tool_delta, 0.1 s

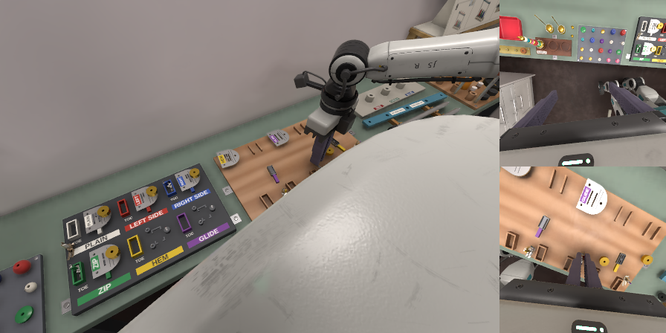R 177 483 405, 0 100 0, 70 0 72, 8. L -505 206 -144, 0 100 0, 74 0 67, 128. Base. Head -42 52. Camera 510, 0 79 61, 100 0 0

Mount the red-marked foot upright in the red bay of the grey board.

R501499489500500500498 B500500500
